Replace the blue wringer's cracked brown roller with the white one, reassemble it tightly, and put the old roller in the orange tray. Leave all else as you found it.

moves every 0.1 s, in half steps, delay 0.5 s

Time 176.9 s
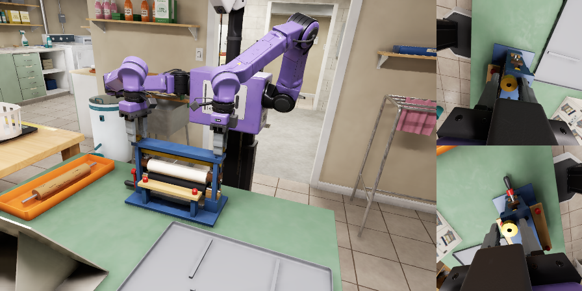C524 R442590458500600500555500584039e403560528 L512591445500600500468500405039e573498489

R500500500500626500500 L501500496500626500500e538548451
R500500500500626500500 L499500496500626500500
R500500500500626500500e505466507 L499500496502626500500
R500500500500624500500 L499500496502626500500
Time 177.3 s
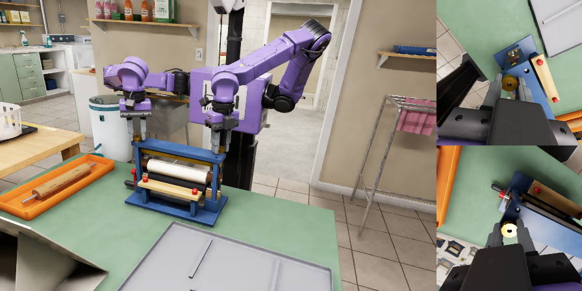C524 R442590458500600500598500521028e402553530 L512591445500600500410500456029e581503481

R500500500500624500500 L497500495500626502500e522550465
R500500500500626500500 L496500497500626502500
R500500500500626498500e509466505 L496500497500626502500e517550468
R500500500500626498500 L494500497500626502500
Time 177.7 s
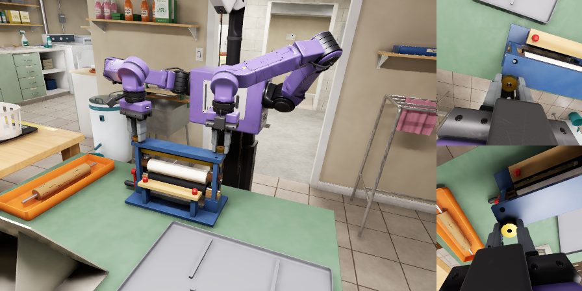C524 R442590458500600500583500444028e403546532 L513591445500600500406500535029e588512472

R500500500500624500500e511468506 L494500499500626502500e512548474
R500502500500626500500 L494502499502626502500
R500502500500626500500 L496502501502626500500e508550477
R500502500500626500500 L498502502500626500500
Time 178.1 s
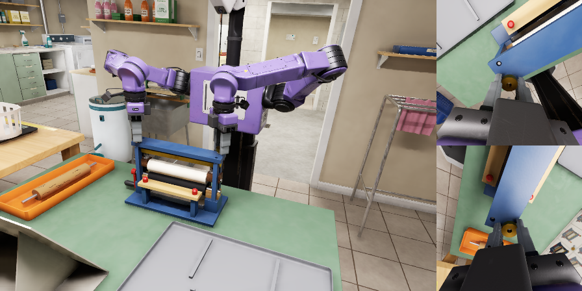C524 R442590458499600500527500404028e404539533 L513591445501600500451500587029e592520466

R498502502500626500500e519464507 L498502500500626500500
R498502502500624500500 L498502502500626500500
R498502502500624500500e524464504 L498502502502626500500e502544484
R500502502500626500500 L498502502502626500500
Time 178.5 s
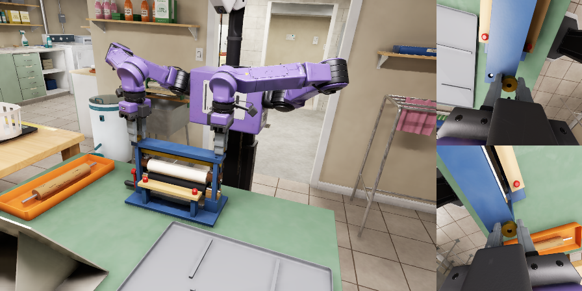C524 R442590458500600500440500420028e406533534 L513591444501600500539500592027e594528461

R500502502500626500500e530460503 L498502502502626500500
R500502502500626500500 L498502502502626500500e500542488
R500502502502624500500 L498502502502626500500
R500502502502626500500e540460500 L500502502500626500500e498548490
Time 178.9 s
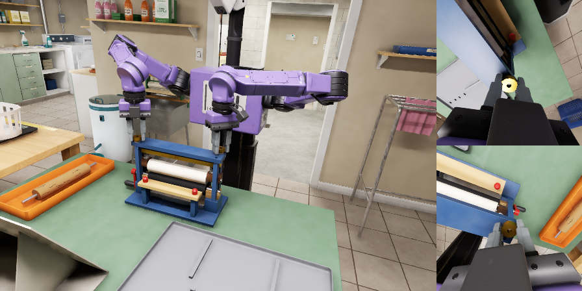C524 R442590458500600500401500488028e410525535 L513591444501600499593500536027e595536458

R500502502500618500500 L500502502500618500500
R500502502500580500500 L500502500500582500500
R500502502500538500500
hold
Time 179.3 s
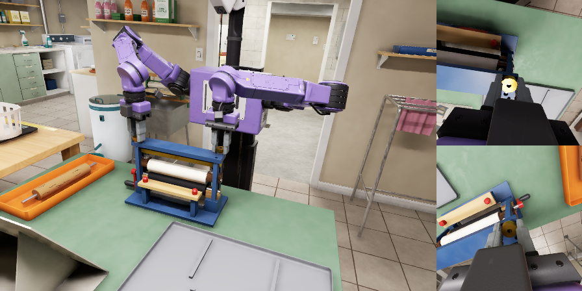C524 R442590458500600499423500564028e416518536 L513591444500600500590500457027e595544455

hold
hold
R500500500500500500500
hold
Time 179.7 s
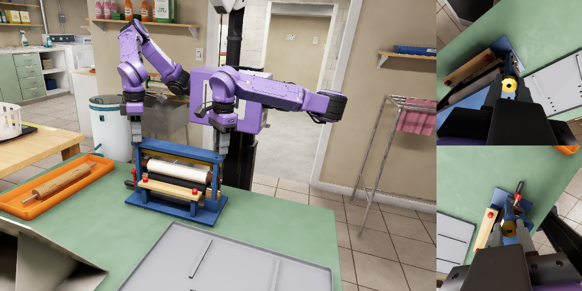C524 R442590458500600500477500597028e423511536 L513591444500600499546500411027e595551454

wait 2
R500500500500456500511 L500502500500454500512
R500502500500414500500e468528499 L500502500500410500500
R500502500500386500500 L500500500500380500500
R500500500500382500500e458540498 L498498502500376500500e502462510
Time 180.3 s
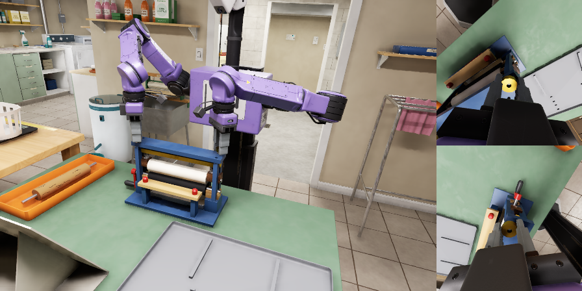C524 R442590458500600500479500598028e424510536 L513591444500600499545499411027e595551454

R500498500500382500500 L500498502500374500500
R500498500500384500500e464542497 L500500502500374500500
R500500500500384500500 L500500500500374500500
R500500500500384500500 L500498500500374500500e500462514
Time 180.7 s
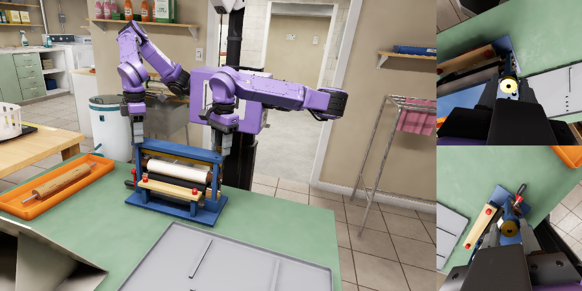C524 R442591458500600500457500590039e421512536 L513591444500600499566499424039e595548454

R500500500500384500500 L500498500500374500500
R502500500500384500500e477540494 L500500500500376500500
R500500500500384500500 L500500500500376500500e495458517
R500500500500382500500 L500498500500374500500
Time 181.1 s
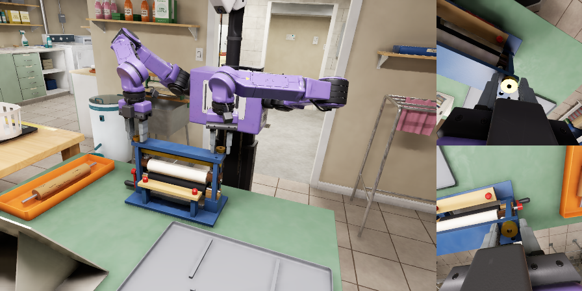C524 R442590458500600500404500527039e414520536 L513591444500600500600500505039e595541456

R500500500500382500500 L500498500500374500500e493460519
R502500500500384500500 L500498500500374500500
R502500500500384500500e485538494 L502500502500376500500e490460523
R500500500500384500500 L500500500500376500500
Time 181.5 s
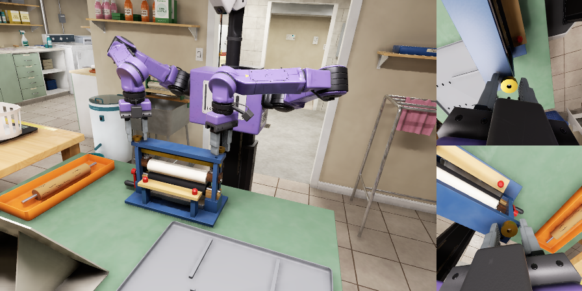C524 R442590458500600500411500454039e410527535 L513591444500600500565500576039e595533459

R500502500500384500500 L500500500500376500500e486458526
R500500500500384500500 L500498500500374500500
R500500500500384500500e491536495 L500498500500374500500e481456531
R500500500500384500500 L500498500500374500500
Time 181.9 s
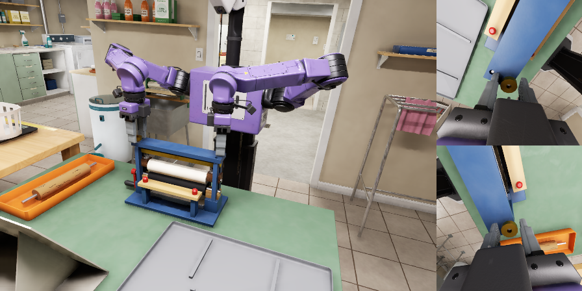C524 R442590458500600500467500406039e406533534 L512591444500600500490500600039e594525463

R500500500500384500500 L500500500500376500500e474458537
R500500500500382500500 L500500500500376500500
R500500500500382500500e495538493 L500500500500376500500e467458542
R500500500500384500500 L500498500500374500500
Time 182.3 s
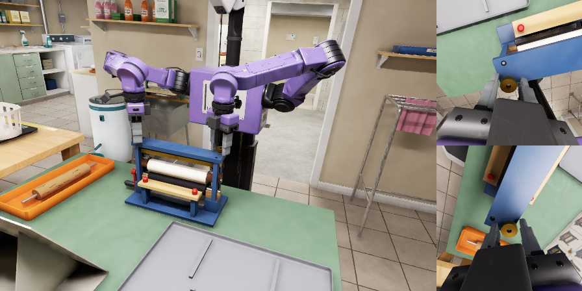C524 R442591458500600500540500408039e404540533 L513591444500600500421500562039e591517468

R500500500500384500500 L500498500500374500500e461462545
R500500500500384500500 L500500500500374500500
R502500500500384500500e499538492 L500500500500376500500e456470548
R502500500500398500500 L500500500500390500500
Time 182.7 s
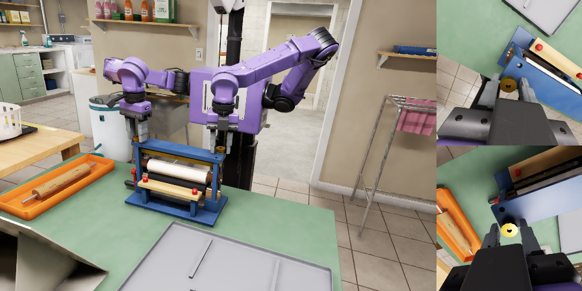C524 R442591458500600500592500461039e403546531 L512591444500600500401500486039e586509475

R500502500500470500500 L500500500500466500500
R500500500500550500480 L500500500498552500480e523512479
R500500500500606500500 L502500500500610500500
R500500498500624500500e498464512 L504500499500626500500
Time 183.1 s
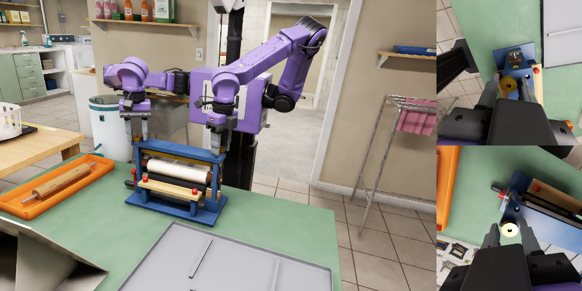C524 R442591458500600500594500534039e403552530 L512591444500600500442500418039e578501483

R500500498500626500500 L502500498500628500500e548538449
R500500500500626500500 L502500498500630500500
R500500500500624500500e503466509 L500500498500630500500e542546452
R500500500500624500500 L500500498500628500500
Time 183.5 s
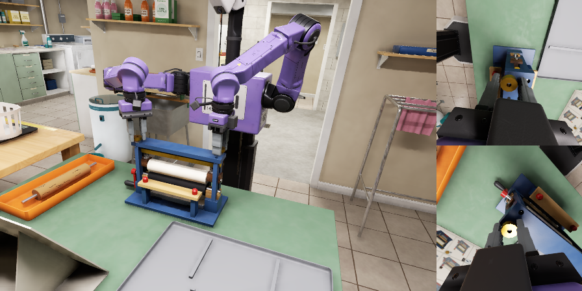C524 R442591458500600500591500542028e403555529 L512591445500600500451500413029e575499487

R500500500500624500500e505468507 L500500498500628500500e533548456
R500500500500624500500 L498500498502628500500
R500500500500624500500 L498500498502628500500e524550461
R500500500500624500500 L498500498502628500500
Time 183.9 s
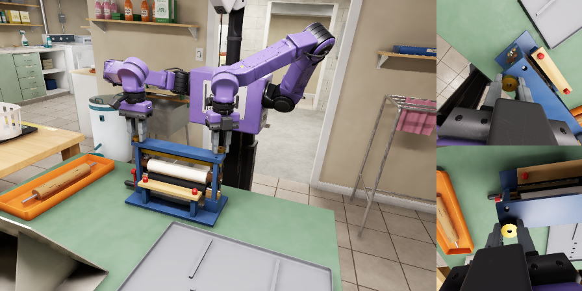C524 R442591458500600500593500464028e403548531 L513591445500600500403500477028e583506478

R500500500500624500500e511466506 L498500498500628500500e519550469
R500500500500624500500 L498500500500628500500
R500500500500624500500e513468506 L498500500502628500500e514550472
R500500500500626500500 L496500499502628500500
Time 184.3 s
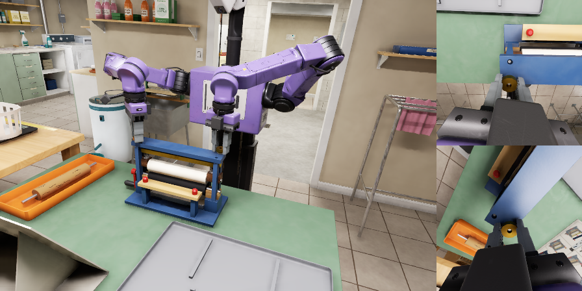C524 R442591458500600500539500408028e404541532 L513591445500600500417500556027e590514470

R500500500500626500500e517464505 L496500499502628500500
R500500500500622500500 L496500501502624500500
R500500502500608500500 L498500502502612500500e505542481
R500500502500596500500 L498500502502598500500
